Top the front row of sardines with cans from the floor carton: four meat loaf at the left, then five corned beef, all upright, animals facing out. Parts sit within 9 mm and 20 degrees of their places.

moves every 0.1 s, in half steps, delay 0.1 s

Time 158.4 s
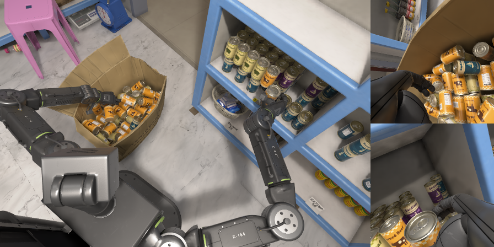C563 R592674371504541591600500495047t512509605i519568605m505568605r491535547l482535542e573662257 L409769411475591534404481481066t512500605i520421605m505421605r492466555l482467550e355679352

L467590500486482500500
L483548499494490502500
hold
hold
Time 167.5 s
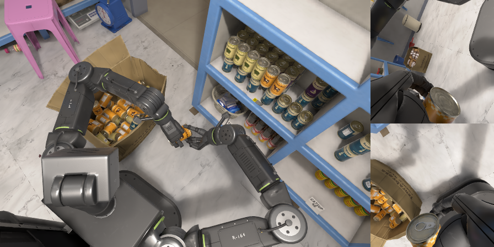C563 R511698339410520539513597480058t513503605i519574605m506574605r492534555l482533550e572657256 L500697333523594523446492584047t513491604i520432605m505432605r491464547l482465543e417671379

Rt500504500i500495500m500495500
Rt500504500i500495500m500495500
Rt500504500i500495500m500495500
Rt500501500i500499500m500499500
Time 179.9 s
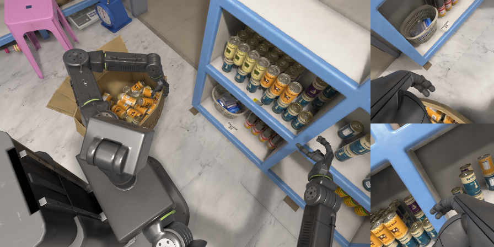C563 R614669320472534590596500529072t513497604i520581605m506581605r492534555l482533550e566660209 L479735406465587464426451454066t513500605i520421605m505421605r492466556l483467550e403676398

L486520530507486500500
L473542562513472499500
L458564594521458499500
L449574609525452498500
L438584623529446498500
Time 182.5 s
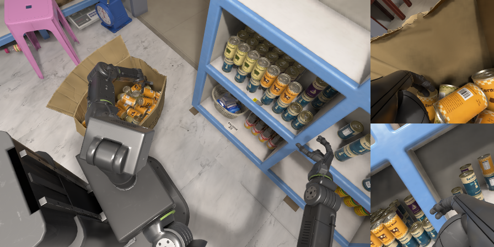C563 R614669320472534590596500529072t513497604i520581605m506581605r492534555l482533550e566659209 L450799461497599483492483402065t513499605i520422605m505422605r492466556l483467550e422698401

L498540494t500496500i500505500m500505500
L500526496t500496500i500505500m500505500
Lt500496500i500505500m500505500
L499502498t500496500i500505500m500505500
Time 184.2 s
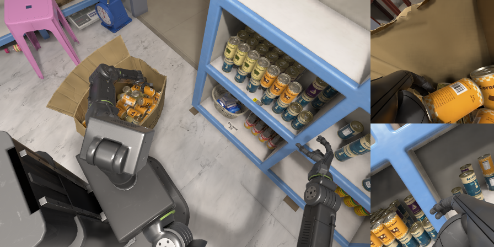C563 R614669320472534590596500529072t513497604i520581605m506581605r492534555l482533550e566660209 L450796462496599484492484402047t512491605i520431605m506432605r492466550l482466545e418694402

L499336503503502493500t503464490r500499498l500499498
L499336498503504491500
L499340498502506489500
L499338498503508486500
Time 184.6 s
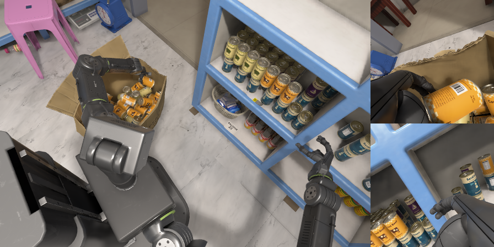C563 R614669320472534590596500529072t513497604i520581605m506581605r492534555l482533550e566660209 L450770463499599486490486401047t512491605i520431606m506432605r492465548l482465543e404680398

L499338498503508486500r500499499
L499342498503508486500
L499356498504506488500e453474468
L499376498502506489500e465484475
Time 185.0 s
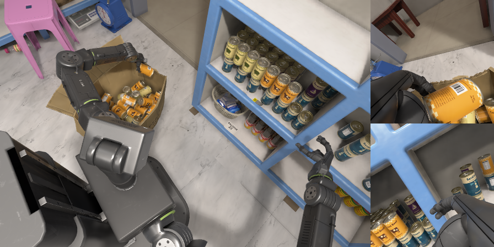C563 R614669320472534590596500529072t513497604i520581605m506581605r492534555l482533550e566660209 L450743463506599488485489402047t512491605i520431606m506432605r492465547l482465543e393672392

L499418498e478496484
L499456498500502496500
hold
hold
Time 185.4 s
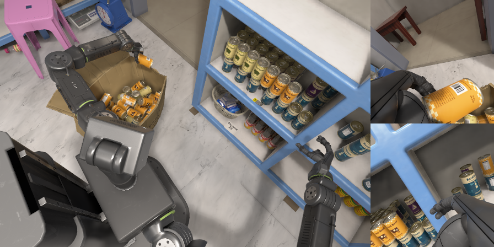C563 R614669320472534590596500529072t513497604i520581605m506581605r492534555l482533550e566660209 L450730463510599489483491402047t512491605i520431606m506432605r492465547l482465543e391672390

L499498498
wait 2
R489508505498498489500 L529496474495500496500
R476516511496496479500 L557494452491500494500
R466524517495494470500 L582494431487500491500
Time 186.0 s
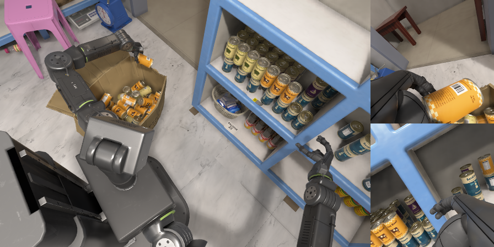C563 R613670321473536589595498530072t513497604i520581605m506581605r492534555l482533550e566659209 L453730461511599487483489402047t512491605i520431606m506432605r492465547l482465543e391672390

R462528519493494467500e501500502 L589494424485498491500
R457530523492492465500e505514504 L596492417484498489500
R456532524492492462500e508534502 L602492411481498489500
R451534524493492459500 L610490405480500487500
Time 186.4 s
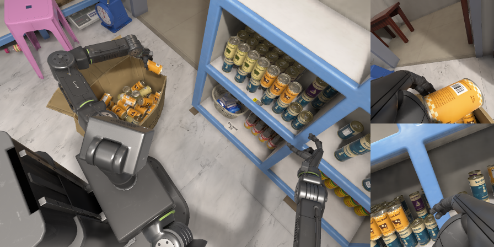C563 R607675324478545587592481534072t513497604i520581605m506581605r492534555l482533550e566660209 L468729447516597479483482403047t512491605i520431606m506432605r492465547l482465543e394673393

R451534524492492458500 L615490402480500487500
R450536525491492453500 L623490395479500485500
R447536529490490452500 L627488390477500486500
R443538529491490449500 L634486386476498485500
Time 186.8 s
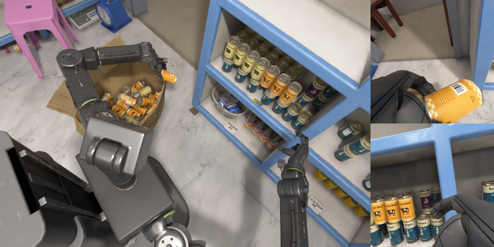C563 R599682329486554583583460540072t513497604i520581605m506581605r492534555l482533550e568669210 L488728430523592468482472406047t512491605i520431606m506432605r492465547l482465543e403675398

R441540531491490449500 L636486382476498485500
R441542531491490449500 L637484381476498485500e602520537
R440542532491490449500 L637484381476500485500
R441542531491490449500 L637482384476500485500
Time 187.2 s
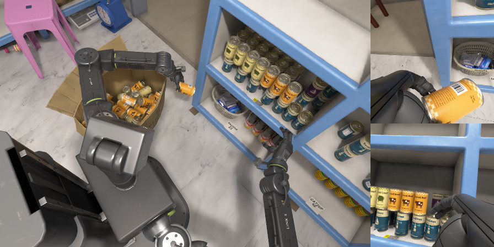C563 R590689334499561579565441547072t513497604i520581605m506581605r492534555l482533550e570677214 L512726410531584456480460410047t512491605i520431606m506432605r492465547l482465543e420679405

R441540531489490450500e511528531 L634482386478498484500
R443540529490490452500e511522531 L627482390479498485500t504465490r499499500
R445538528490490454500 L623482395479498485500
R448536526492490458500 L615482402480500487500
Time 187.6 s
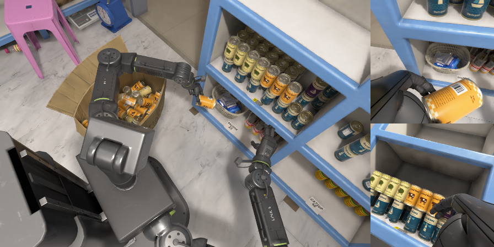C563 R580696339513564576543427554072t513497604i520581605m506581605r492534555l482533550e572681219 L534723390537575446477451416047t512491605i520431606m506432605r492464547l482465543e440682407

R450534525491492460500 L610482408481498486500e608512488
R453530523492492462500 L601484414482498487500
R455530522493494464500 L596484420482498487500
R459528521493492467500 L589484424484498489500
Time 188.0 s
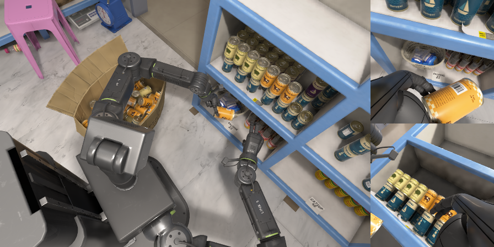C563 R572702343525563573522423559072t513497604i520581605m506581605r492534555l482533550e573685225 L553720374543566438474443422047t513491605i520431606m506432605r491464547l482465543e458684404

R461526520494494468500 L582484431485500488500
R473516513496496479500 L557488452
L530494476
hold
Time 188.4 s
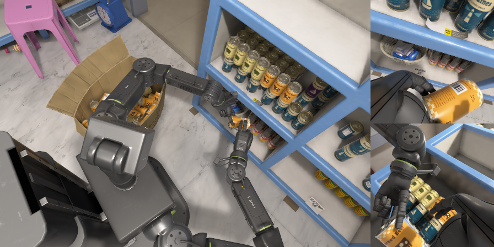C563 R567706346533561572507422562072t513497604i520581605m506581605r492534555l482533550e573687229 L566718363545559433471439426047t513491605i520431606m506432605r491464547l482465543e469686400

R497500499499498498500
L498498501499498498500
L498498501
R500498500
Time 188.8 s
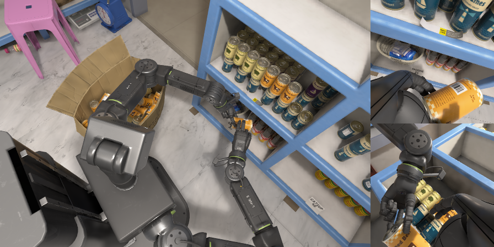C563 R567707346533561572506422563072t513497604i520581605m506581605r492534555l482533550e573687229 L567718363546558433471439426047t513491605i520431606m506432605r491464547l482465543e468687400

hold
hold
R510516522501500502500
R518532543502498503500e503522541
R525544558
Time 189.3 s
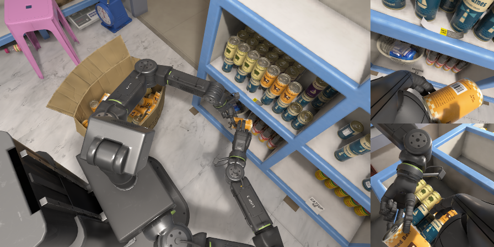C563 R568708348532561572506422563072t513497604i520581605m506581605r492534555l482533550e574689232 L567718363547558433471439426047t513491605i520431606m506432605r491464547l482465543e468687400

R524544556t500503500i500498500m500497500
R521540548t500505500i500495500m500495500
R516534540t500505500m500495500
R510522527t500505500i500495500m500495500
